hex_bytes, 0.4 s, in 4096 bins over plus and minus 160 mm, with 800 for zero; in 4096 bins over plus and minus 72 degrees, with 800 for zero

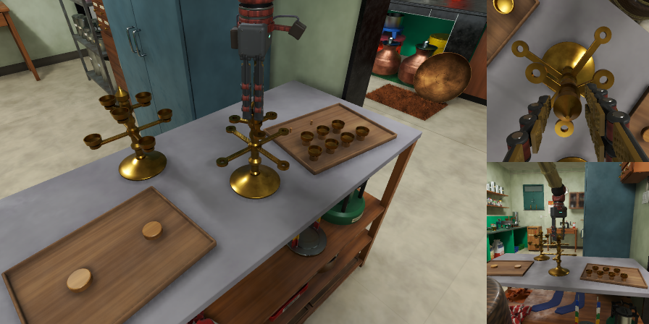R 20 315 592, 0 100 0, -22 0 -97, 41. Camera 1348, -1 63 78, 100 2 0

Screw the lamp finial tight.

8068038088088062F5B02
